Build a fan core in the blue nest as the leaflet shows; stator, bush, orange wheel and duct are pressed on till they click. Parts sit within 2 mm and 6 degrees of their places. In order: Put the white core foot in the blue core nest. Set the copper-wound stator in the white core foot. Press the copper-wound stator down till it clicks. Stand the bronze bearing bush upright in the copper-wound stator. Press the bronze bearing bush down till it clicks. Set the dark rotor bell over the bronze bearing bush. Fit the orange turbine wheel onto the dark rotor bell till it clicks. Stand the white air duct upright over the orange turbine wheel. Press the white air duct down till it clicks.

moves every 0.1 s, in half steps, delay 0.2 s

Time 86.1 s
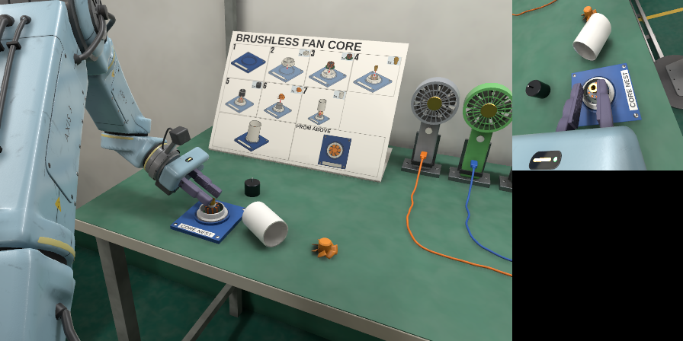C527 R479593404579547460456498410022e444512367

R500480497512500522500
R500488500521500538478
R501494501525500545500
R500496503525500548500
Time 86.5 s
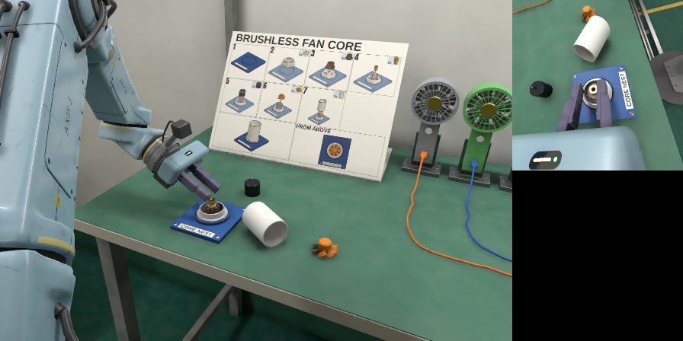C527 R479590404575555462456497410022e447507364

R500496503524500543500
R500496503523502539500
R500500506521502540500
R503502506523500542500
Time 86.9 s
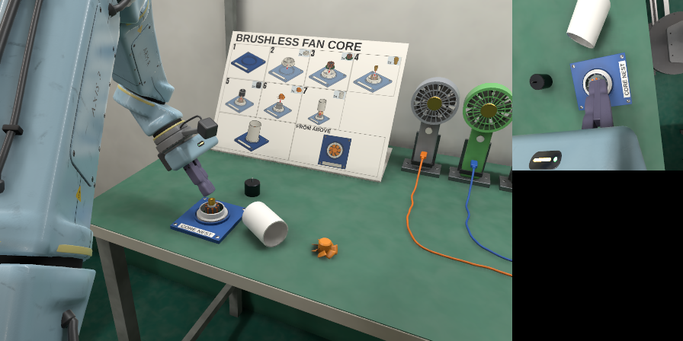C527 R479589404551582475457499410000e462494355

R501502504524500543500
R500502503523502542500
R501502504517502533500
R501502504512500524500
